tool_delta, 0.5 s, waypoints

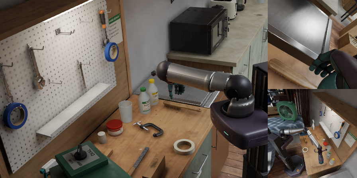R 155 1091 1940, 0 100 -1, 56 1 83, 49, tips 15 15 124, 21 79 125, 4 79 125, -12 80 122, -27 82 109. Camera 1213, -4 47 88, 100 9 0

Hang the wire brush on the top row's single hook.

R502528570500501498501t500500500i500500500m500500500r500500500
